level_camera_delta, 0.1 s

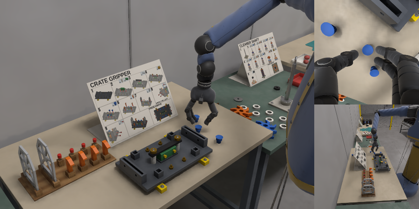R 211 849 1326, -2 100 0, -95 -2 31, 39, tips 0 -32 176, 15 30 178, -15 30 178. Base. Camera 919, 1 50 86, 100 -1 0

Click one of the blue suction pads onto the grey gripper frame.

R500504500500500500501t500500500i500500500m500500500 B500500500
